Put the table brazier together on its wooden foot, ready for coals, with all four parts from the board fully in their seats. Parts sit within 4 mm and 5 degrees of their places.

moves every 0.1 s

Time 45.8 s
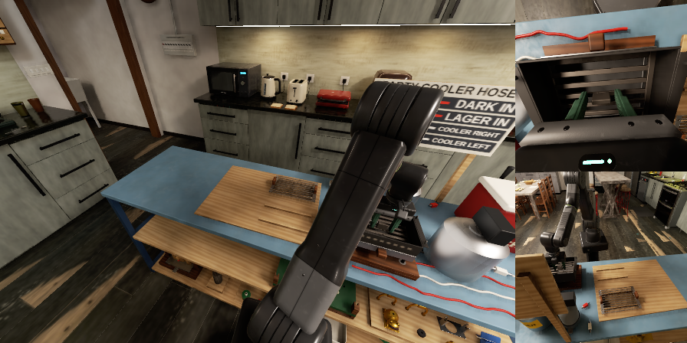C536 R612649365500600499407500536049e553530326

hold
hold
R499486500
R498473501
R494461504
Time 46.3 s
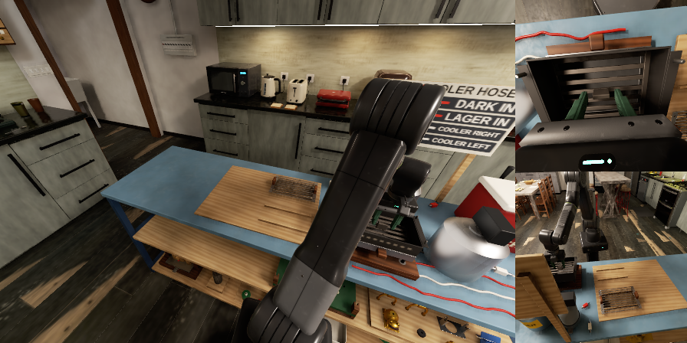C536 R611643366499600500407500536049e551528324

R489457510
R477465521
R467478531
R462489537
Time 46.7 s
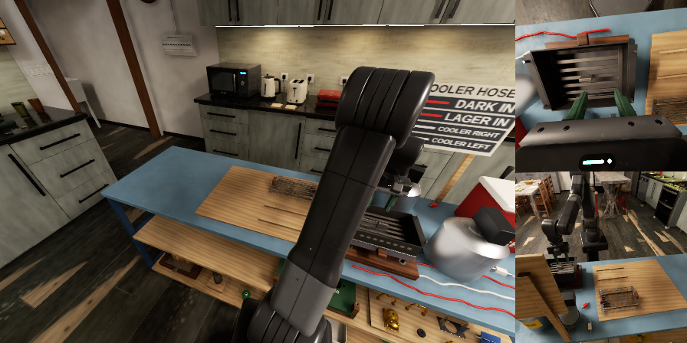C536 R602629375500600500407500536049e542524322

R461496538500499500500
R461501538
R461504537
R461505537
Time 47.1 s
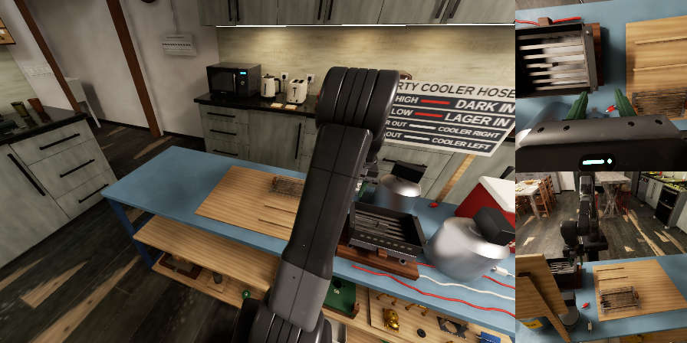C536 R586629392500600499406500535049e536525328

R461506538
R461507537
R461506537
R461506537501499500500
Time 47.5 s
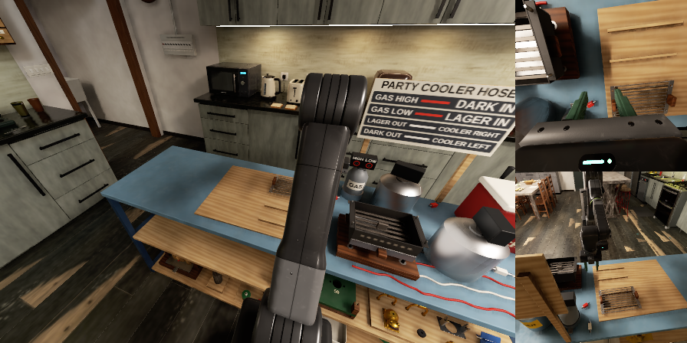C536 R569632409500600499406500535049e530529337

R462506537
R462506537
R462507537
R462507537
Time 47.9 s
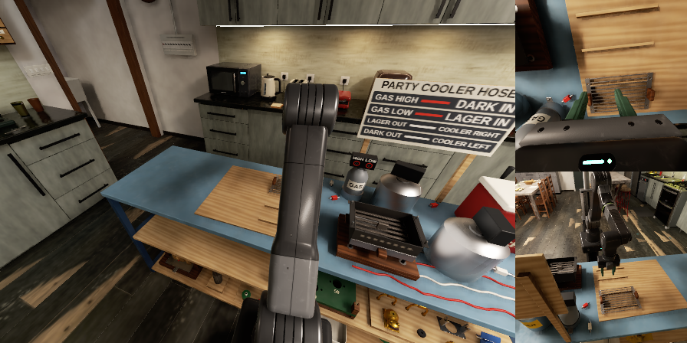C536 R552635425500600499406501534049e523535347

R462507537
R462508537
R462510537501499501500
R463513535
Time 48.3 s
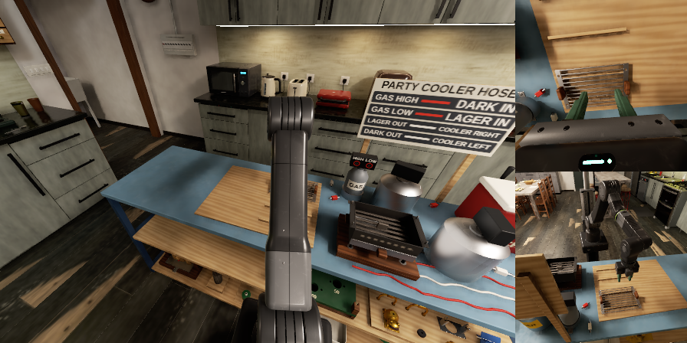C536 R535639442500600500406500534049e516545359

R466515532
R473517527
R480518520
R489517510
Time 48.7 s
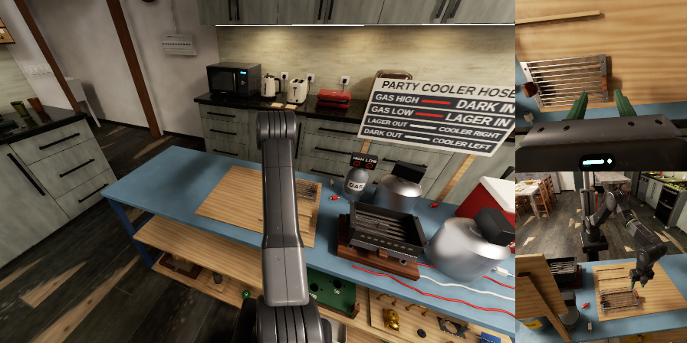C536 R522647454500600500406500533049e510556368

R496513503
R500506500
R500501499500499500500
hold
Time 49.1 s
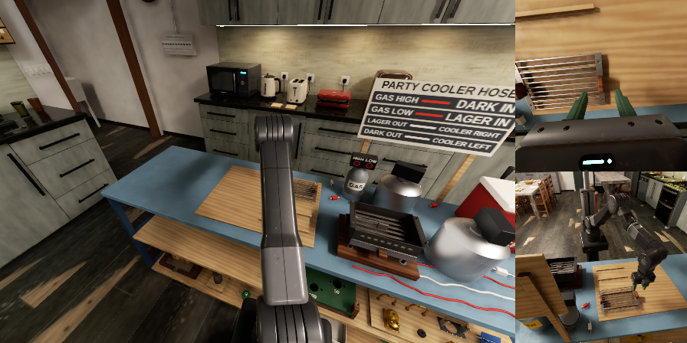C536 R521651456500600500406500533049e509558370

hold
R501499499
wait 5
R502499499
hold
hold
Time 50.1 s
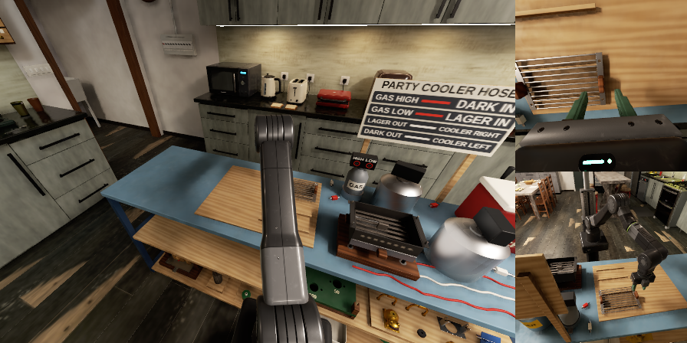C536 R522651456500600500405500533049e509558370

hold
R501507499
R501516499
R501524499
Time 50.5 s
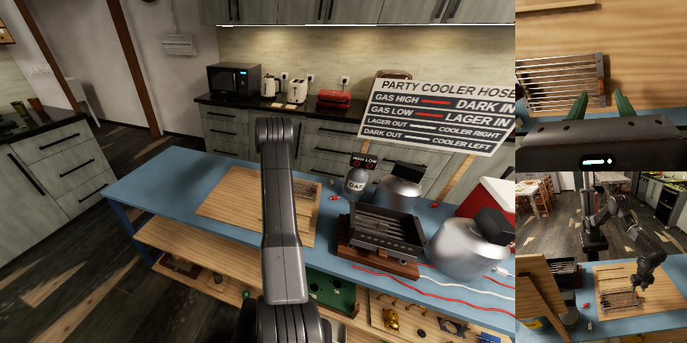C536 R522655456500600500405500533049e509559371

R501526499
R501525499
R501521499
R500515499
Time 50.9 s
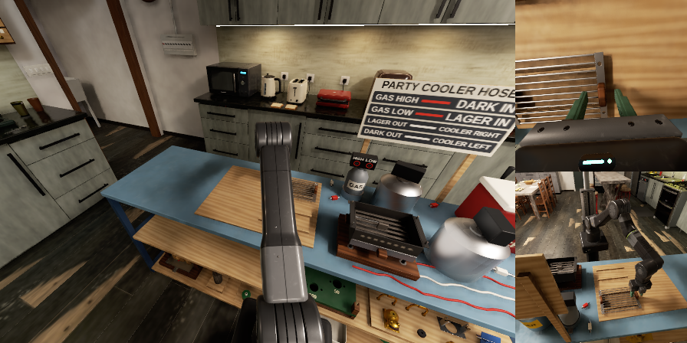C536 R522666456500600499405500533049e509564374

R500509499
R500504498
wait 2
R501499499500500500460
R501499499500500500460
R500499499500500500460
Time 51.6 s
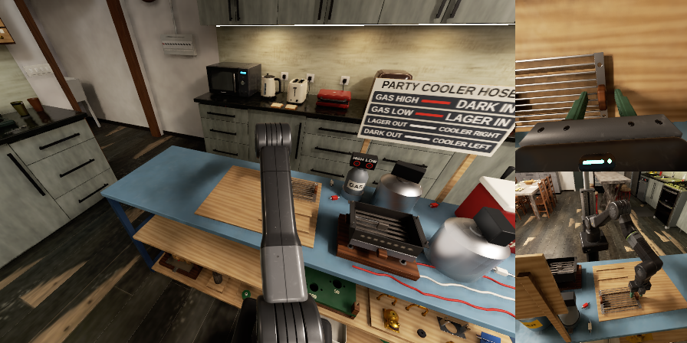C536 R522668456500600500405500533049e509565375

R500499499
hold
R501499499500500500472
hold
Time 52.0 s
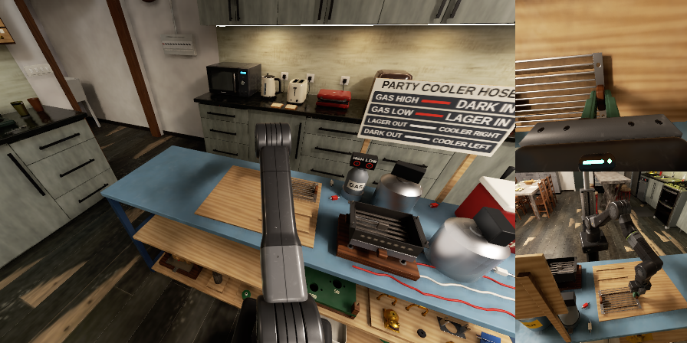C536 R522668456500600500405500533014e509565375

hold
hold
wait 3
R500487499
R500473499
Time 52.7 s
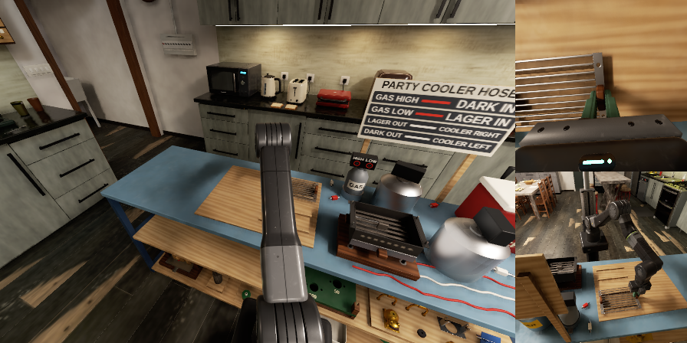C536 R522667455499600500405499533013e510565374

R502456497
R503446495
R505443491
R507445487500500499500
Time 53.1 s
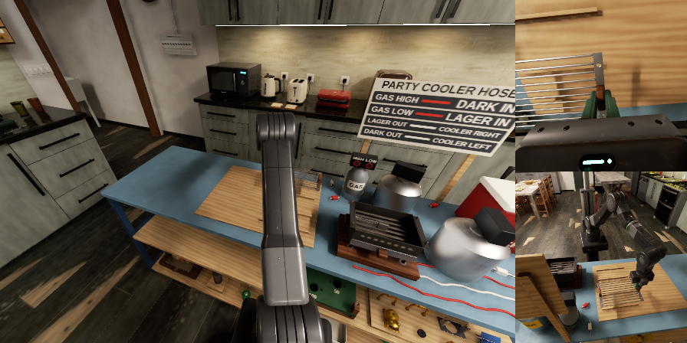C536 R523646454499600500406499533013e510554367

R511449481
R514453474
R518462466500500499500
R522472458
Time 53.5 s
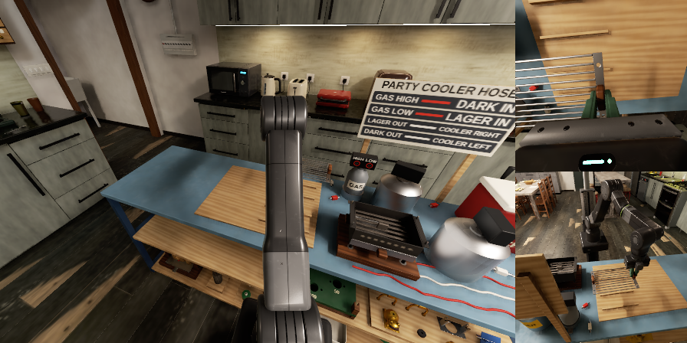C536 R529626443498600501406498533013e513541355

R526485454499501499500
R527494452
R529499453499500499500
R532499454499500499500
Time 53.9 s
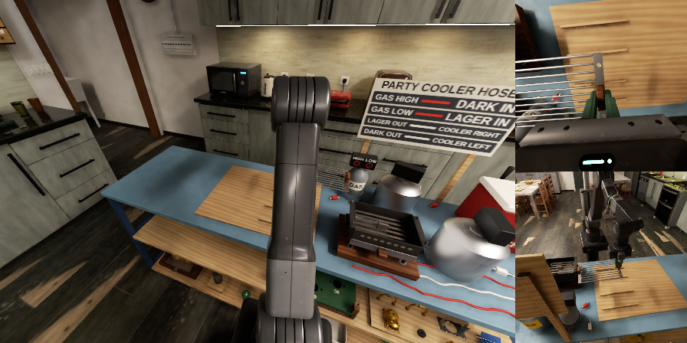C536 R540623423497600501406497533013e518529339

R535499456499501499500
R536500458499501499500
R539500460
R541499462499501499500
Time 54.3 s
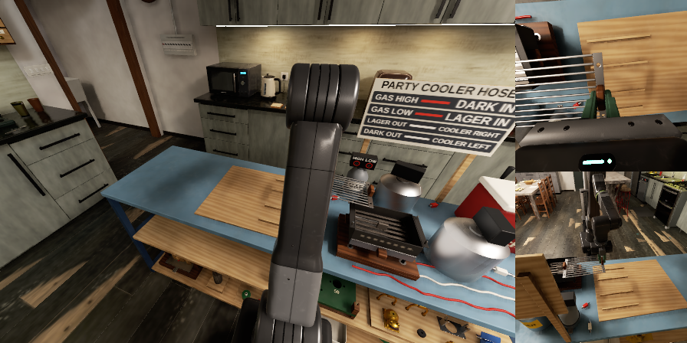C536 R556624405496600501406496534013e524524328

R543499465
R544500467500500499500
R544502469
R542502470499501499500
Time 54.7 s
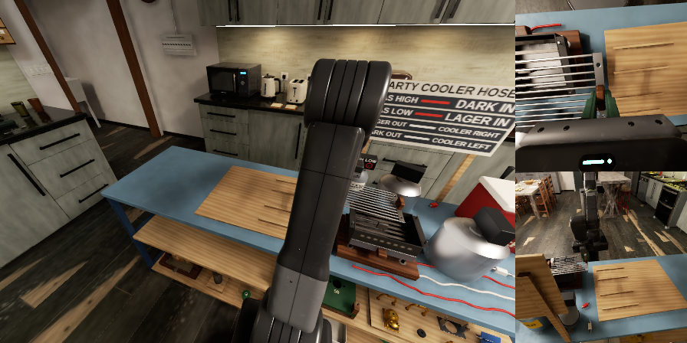C536 R575625390495600502406494534013e531522323

R536504474
R529507479
R518509487
R509508493
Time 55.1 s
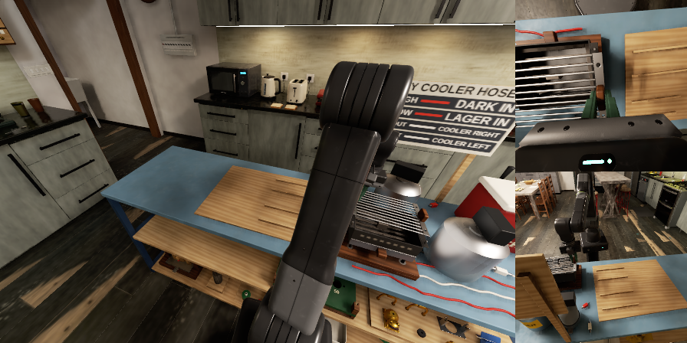C536 R588628382494600501407494535013e537523322

R503504497
hold
hold
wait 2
R499498499500500498500
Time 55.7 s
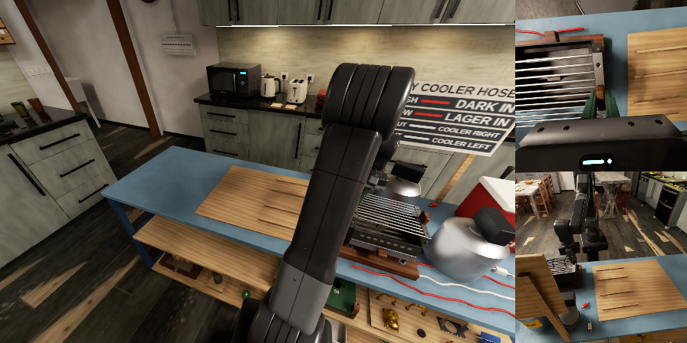C536 R589630381495600501407494535013e538523322

hold
R499498499499500498500
hold
hold
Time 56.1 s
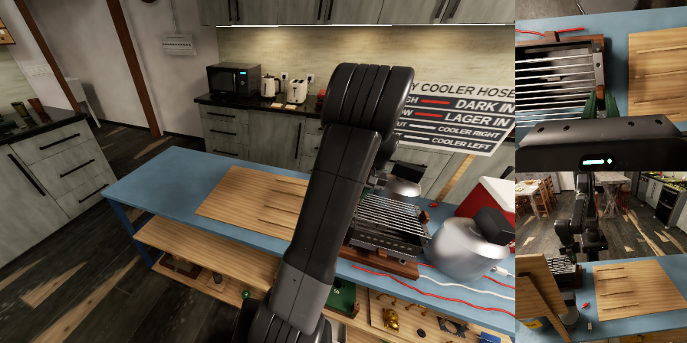C536 R589630381495600501407495535013e537523322

hold
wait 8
R497498494
R495497489
R494497488
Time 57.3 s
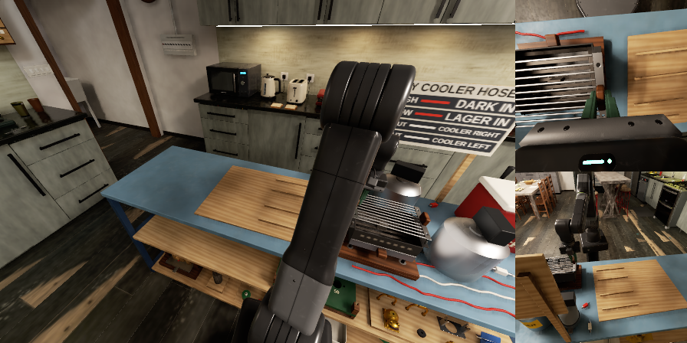C536 R588630379495600501407495535013e536522321

R495498489
R497498491
R498498494
R498501496
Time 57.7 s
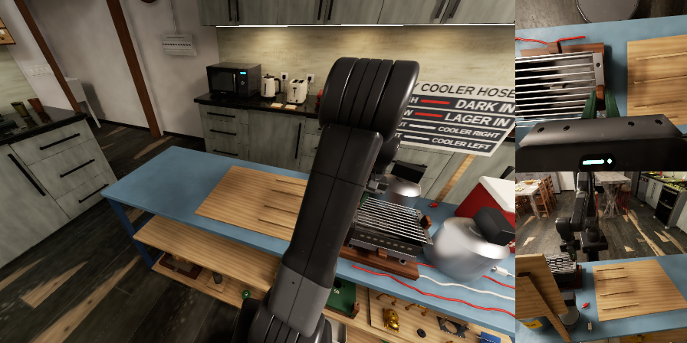C536 R587630375495600501407495535013e535521318

R499503498
R500504499
R500505499
R499504499499500497500
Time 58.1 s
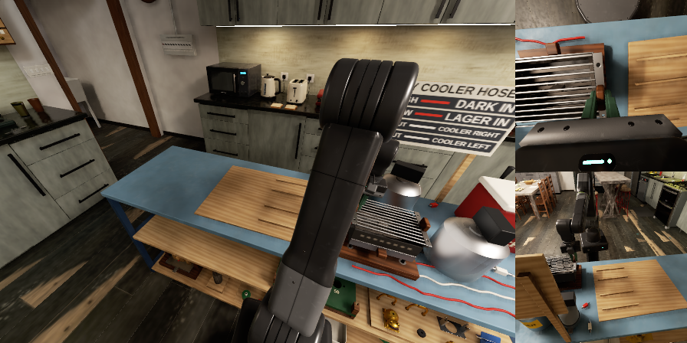C536 R587632375495600501407495535013e536522319

R499504499
R499505499499500497500
R499506499499500497500
R499506499499500496500
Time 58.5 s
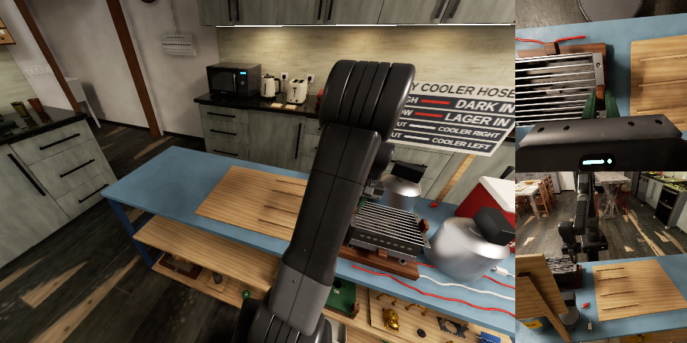C536 R586635375498600500406498535013e536522321

R499506499
hold
R499500499
hold
